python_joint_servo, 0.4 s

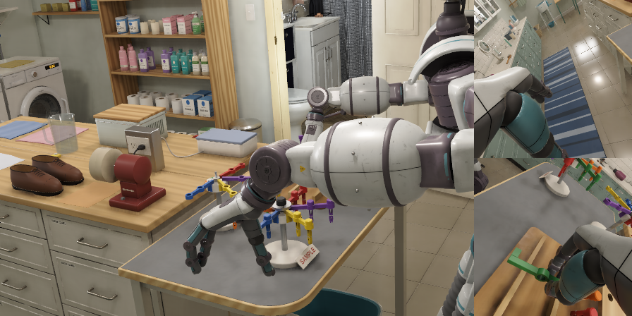R joints 18 63 -12 93 92 -78 -74, 525 -514 90, 1 -12 -99, 20 97 -11, 6, tips 22 46 153, 31 71 155, 6 73 154. L joints 84 113 -80 123 84 -46 15, 422 600 336, 0 0 -100, -100 0 0, 119, tips 21 14 152, 30 -130 154, 6 -130 154. Torso joints 554. Base. Camera 2 1582 952, 35 -87 -35, -94 -33 -9
right.servo_j([0.314, 1.103, -0.209, 1.624, 1.608, -1.354, -1.298])
right.gripper.move(0.006)
right.move_thumb(0.022, 0.046, 0.153)
right.move_index(0.031, 0.071, 0.155)
right.move_middle(0.006, 0.073, 0.154)
left.servo_j([1.464, 1.971, -1.399, 2.147, 1.459, -0.804, 0.255])
left.gripper.move(0.119)
left.move_thumb(0.021, 0.014, 0.152)
left.move_index(0.030, -0.130, 0.154)
left.move_middle(0.006, -0.130, 0.154)
torso.move(0.554)
base.move(0.000, 0.000, 0.000)

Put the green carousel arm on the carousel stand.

right.servo_j([0.648, 0.969, -0.590, 1.769, 1.051, -1.644, -0.866])
right.gripper.move(0.000)
right.move_thumb(0.024, 0.069, 0.144)
right.move_index(0.030, 0.055, 0.149)
right.move_middle(0.007, 0.065, 0.151)
left.servo_j([1.464, 1.971, -1.399, 2.147, 1.459, -0.803, 0.254])
